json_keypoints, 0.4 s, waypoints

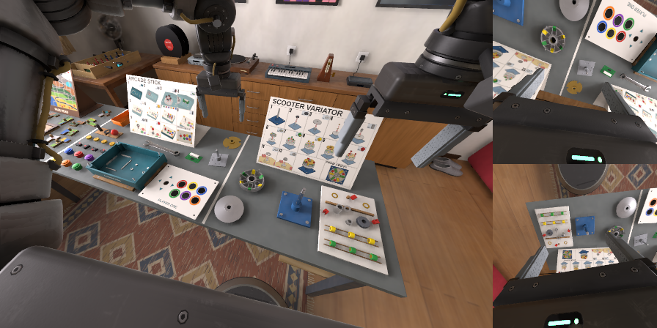R 354 -159 407, 0 0 -100, 0 100 0, 110. L 570 177 305, 0 0 -100, 0 100 0, 110. Base. Camera 128 15 592, 65 13 -75, 19 -98 0
{"right": {"points": [353.7, -158.8, 527.5, 354.0, -223.5, 407.3, 354.0, -93.5, 407.6]}, "left": {"points": [570.0, 177.4, 425.3, 570.3, 242.5, 305.4, 570.2, 112.5, 305.3]}, "base": [0.0, 0.0, 0.000]}

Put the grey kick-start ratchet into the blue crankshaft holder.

{"right": {"points": [353.0, -158.4, 527.7, 353.3, -223.3, 407.7, 353.4, -93.3, 407.8]}, "left": {"points": [568.3, 178.4, 425.6, 568.8, 243.4, 305.6, 568.7, 113.4, 305.6]}, "base": [-4.0, 0.3, -0.157]}
